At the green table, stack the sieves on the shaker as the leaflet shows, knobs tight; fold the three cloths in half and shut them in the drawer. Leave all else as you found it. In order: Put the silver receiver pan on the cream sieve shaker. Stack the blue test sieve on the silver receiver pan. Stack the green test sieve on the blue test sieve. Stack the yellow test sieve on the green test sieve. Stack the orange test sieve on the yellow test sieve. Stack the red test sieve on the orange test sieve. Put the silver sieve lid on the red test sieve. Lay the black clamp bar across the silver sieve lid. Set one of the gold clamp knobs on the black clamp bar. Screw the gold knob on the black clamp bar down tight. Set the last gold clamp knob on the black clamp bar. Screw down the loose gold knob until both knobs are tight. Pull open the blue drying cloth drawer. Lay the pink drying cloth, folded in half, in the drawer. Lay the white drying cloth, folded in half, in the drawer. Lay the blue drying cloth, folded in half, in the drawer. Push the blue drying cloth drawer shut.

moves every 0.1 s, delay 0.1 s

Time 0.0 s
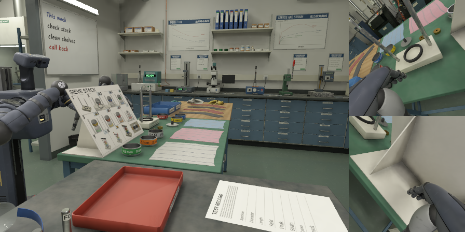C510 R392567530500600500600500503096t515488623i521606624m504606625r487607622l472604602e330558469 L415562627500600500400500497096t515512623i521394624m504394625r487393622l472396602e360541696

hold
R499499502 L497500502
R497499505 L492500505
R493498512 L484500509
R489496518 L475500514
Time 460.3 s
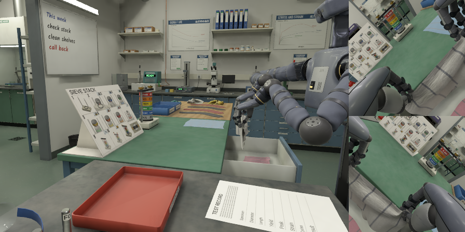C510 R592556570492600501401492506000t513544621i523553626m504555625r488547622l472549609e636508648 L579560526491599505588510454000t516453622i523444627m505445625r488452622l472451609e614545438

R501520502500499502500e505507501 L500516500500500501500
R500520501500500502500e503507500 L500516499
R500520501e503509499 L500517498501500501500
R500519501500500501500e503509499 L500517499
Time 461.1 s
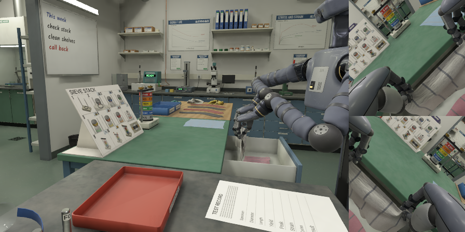C510 R592573571488599501401488505000t513544621i523553626m504555625r488547622l472549609e639515648 L580574526488599506588513454000t516453622i523444627m505445625r488452622l472451609e621551435

R500516500500500502500 L500514499
R500512501 L500510499
R500508501 L499506499500500501500
L499503499
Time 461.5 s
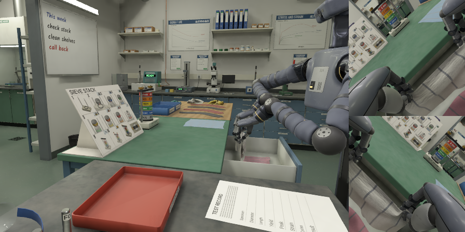C510 R592579571486599501401486505000t513544621i523553626m504555625r488547622l472549609e640519648 L580579526488599506588514454000t516453622i523444627m505445625r488452622l472451609e623552434

hold
hold
R500501500 L500502499
R500502500
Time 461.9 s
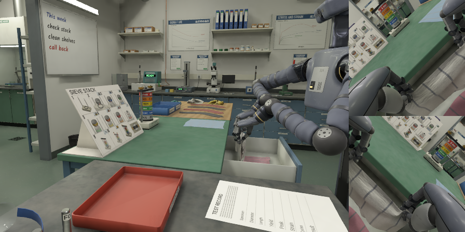C510 R592580571486599501401486505000t513544621i523553626m504555625r488547622l472549609e640519647 L580580526487599506588514454000t516453622i523444627m505445625r488452622l472451609e624553434

R500504500 L501504499500500499500
R501506500501500499500 L502506498
R502508500 L502508498
R502509499500500499500 L502509498500500499500
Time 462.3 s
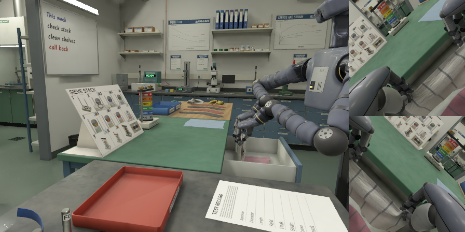C510 R593582571486599501401486505000t513544621i523553626m504555625r488547622l472549609e640520647 L580582526488599506588514454000t516453622i523444627m505445625r488452622l472451609e624553433

R503511499 L504511498
R505512499500500499500 L505512498499499499500
R507512499e499504497 L506513497499499499500
R508512498500500499500 L507512497499500499500
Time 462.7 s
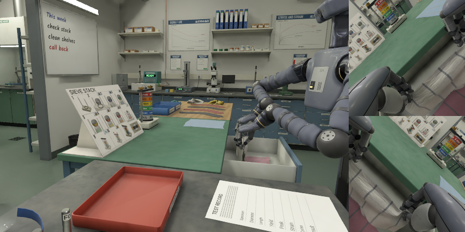C510 R595587570488599501401488505000t513544621i523553626m504555625r488547622l472549609e641523646 L582586525489599506588512455000t516453622i523444627m505445625r488452622l472451609e627555433

R508511498500501498500 L508511496
R509511498 L509511496499500499500
R509511498500500499500 L510512496e505500495
R509511498 L509512496500500499500e505500495
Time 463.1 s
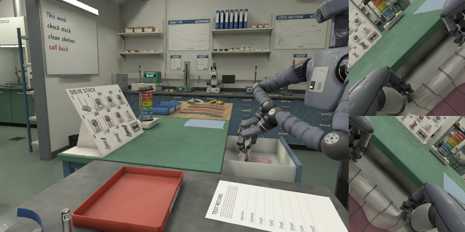C510 R599591569490599501401490506000t513544621i523553626m504555625r488547622l472549609e641525645 L586591524491599505588510454000t516453622i523444627m505445625r488452622l472451609e630556432

R509511498500500499500 L509511496500500499500
R510511498501500498500 L510511496499500498500
R510510498 L510510497
R510510498500500499500 L510510496499500499500
